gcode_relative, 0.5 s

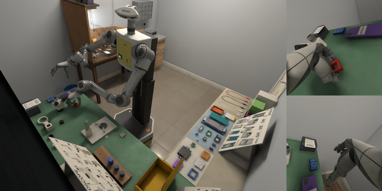R 603 -279 204, 35 -2 -94, 85 -42 32, 104, tips 9 -10 133, 25 112 135, 7 113 135, -11 113 131. L 587 -74 20, 0 0 -100, -89 45 0, 54, tips 13 -16 134, 26 -86 135, 7 -87 135, -11 -44 71. Base. Camera 792 1044 956, -52 -59 -62, -78 62 7

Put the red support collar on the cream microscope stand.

T2 G91 G1 X0.0 Y0.0 Z0.0 A0.0 B0.0 C0.0 S21.9
T2 M100 (thumb) 0.5 -5.4 -0.9
T2 M100 (index) -1.0 5.7 0.1
T2 M100 (middle) 0.0 5.7 0.1
